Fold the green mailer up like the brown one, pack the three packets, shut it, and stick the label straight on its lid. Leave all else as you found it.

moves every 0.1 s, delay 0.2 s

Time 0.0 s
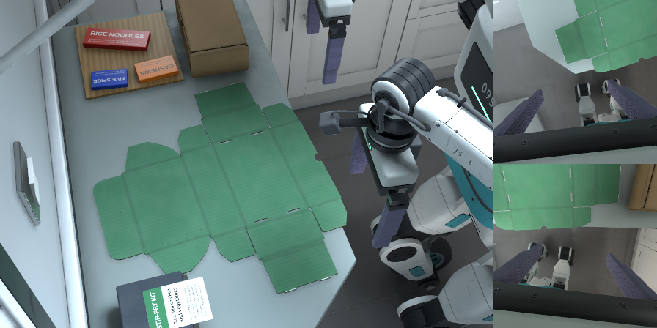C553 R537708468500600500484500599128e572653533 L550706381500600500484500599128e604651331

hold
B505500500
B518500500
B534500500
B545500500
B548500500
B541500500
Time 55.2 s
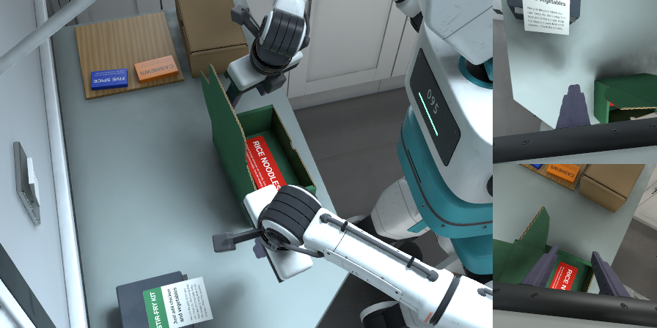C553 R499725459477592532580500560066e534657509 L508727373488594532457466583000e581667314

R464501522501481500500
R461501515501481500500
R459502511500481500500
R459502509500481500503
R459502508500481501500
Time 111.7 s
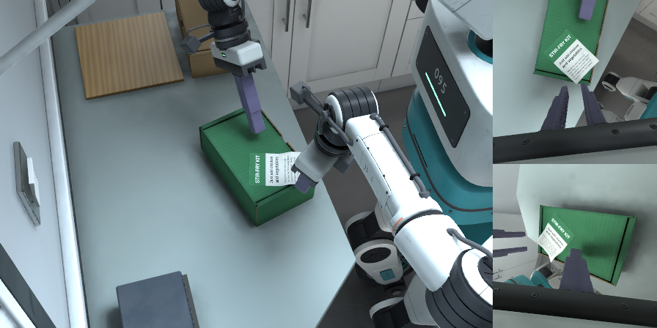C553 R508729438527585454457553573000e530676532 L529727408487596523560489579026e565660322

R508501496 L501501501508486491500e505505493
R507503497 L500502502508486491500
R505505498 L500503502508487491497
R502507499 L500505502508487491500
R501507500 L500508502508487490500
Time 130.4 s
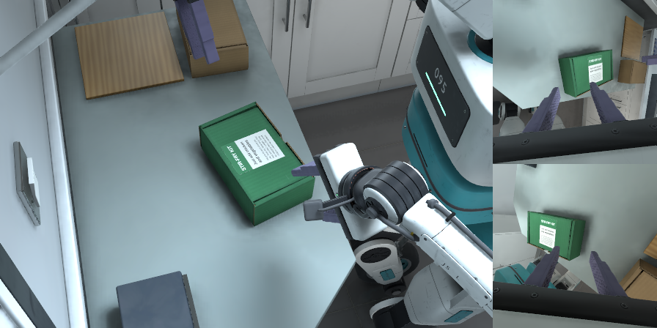C553 R482711468527585454457553573060e529675529 L526709390469579553460438568060e599666302

hold
hold
hold
hold
hold
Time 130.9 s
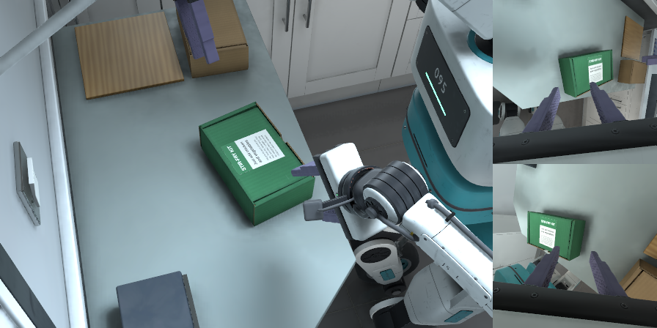C553 R482711468527585454457553573060e529675530 L526709390469579553460438568060e599666302

done
